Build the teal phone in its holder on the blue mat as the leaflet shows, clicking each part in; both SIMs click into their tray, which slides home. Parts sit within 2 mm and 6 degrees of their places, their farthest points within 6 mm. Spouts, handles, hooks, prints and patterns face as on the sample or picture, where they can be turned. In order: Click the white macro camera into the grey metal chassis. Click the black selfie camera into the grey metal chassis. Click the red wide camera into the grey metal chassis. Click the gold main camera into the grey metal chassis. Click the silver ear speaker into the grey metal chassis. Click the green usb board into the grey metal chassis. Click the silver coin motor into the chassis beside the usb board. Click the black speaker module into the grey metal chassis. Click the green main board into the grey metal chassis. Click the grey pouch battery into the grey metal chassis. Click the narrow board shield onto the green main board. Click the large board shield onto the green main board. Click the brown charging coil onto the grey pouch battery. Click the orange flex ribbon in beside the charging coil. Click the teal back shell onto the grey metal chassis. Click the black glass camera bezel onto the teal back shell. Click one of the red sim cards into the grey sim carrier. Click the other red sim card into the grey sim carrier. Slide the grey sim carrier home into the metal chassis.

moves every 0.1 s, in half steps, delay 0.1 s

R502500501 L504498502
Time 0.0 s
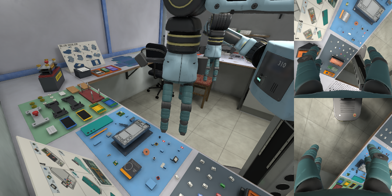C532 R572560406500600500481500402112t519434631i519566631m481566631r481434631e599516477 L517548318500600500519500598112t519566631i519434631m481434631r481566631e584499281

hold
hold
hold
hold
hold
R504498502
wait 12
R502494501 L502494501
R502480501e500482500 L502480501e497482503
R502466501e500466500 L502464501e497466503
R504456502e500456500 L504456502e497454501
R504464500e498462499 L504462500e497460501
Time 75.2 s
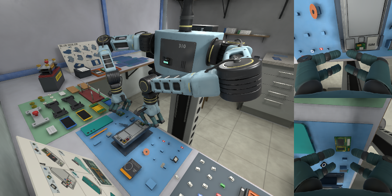C532 R464624411516598487563500578032t519476609i519524609m481524609r481476609e433540485 L509615374506600499438505578010t519514611i519488610m481488609r481512609e562535330

L616534425513554490500
L583528447509538491500
L546520470505522493500
L521514487e509496500
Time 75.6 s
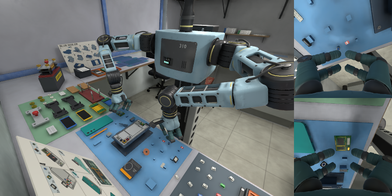C532 R464624411516598487563500578032t519476609i519524609m481524609r481476609e433540485 L529621360512599505467500594007t519512609i519488609m481488609r481512609e585536325

L508510497e497500501
Le496500500
hold
hold
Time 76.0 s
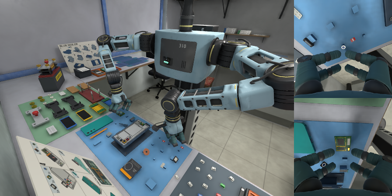C532 R464624411516598487563500578032t519476609i519524609m481524609r481476609e432540485 L531622359513599505469499595007t519512609i519488609m481488609r481512609e585536325

L502500501
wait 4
L500502500
hold
hold
hold
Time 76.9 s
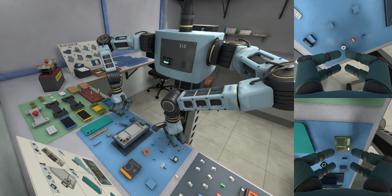C532 R464624411516598487563500578032t519476609i519524609m481524609r481476609e433540485 L531623359513599505469499595007t519512609i519488609m481488609r481512609e585536325

hold
L501506503497500501500
L501514503
L500520504
L501520503
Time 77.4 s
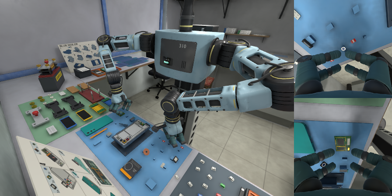C532 R464624411516598487563500578032t519476609i519524609m481524609r481476609e433540485 L531624359513599504469500595007t519512609i519488609m481488609r481512609e584537325

L499516502
L502512501
L502506501
Lt500495500i500505500m500505500r500495500
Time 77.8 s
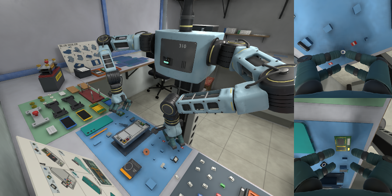C532 R464624411516598487563500578032t519476609i519524609m481524609r481476609e432540485 L530627359513599504469500595007t519512609i519488609m481488609r481512609e584538325

hold
Lt500495500i500505500m500505500r500495500
Lt500499500i500501500m500501500r500499500
Lt500498498i500503497m500502498r500498498
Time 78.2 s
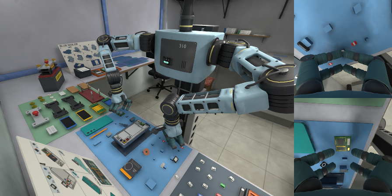C532 R464624411516598487563500578032t519476609i519524609m481524609r481476609e433540485 L530627359513599504469500595000t519508610i519492610m481493609r481507609e584538325

Lt500497496i500506495m500504496r500496496
Lt500496496i500507494m500505495r500495495
L502498501i500507495
L502494501
